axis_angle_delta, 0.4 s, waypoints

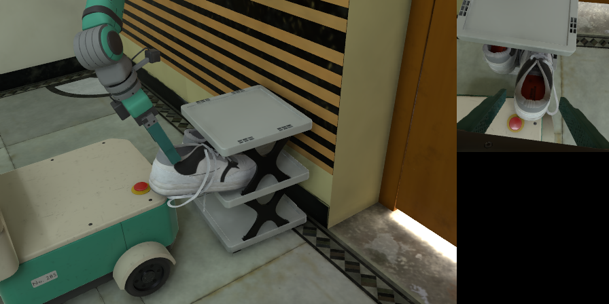R 122 -143 338, 37 -4 -93, -10 -100 0, 101. Camera -215 -977 885, 43 72 -54, 84 -54 -5

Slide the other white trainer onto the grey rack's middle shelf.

position: 0.9 -0.2 -6.2; rotation: -0.32 -0.13 -0.94 0.6
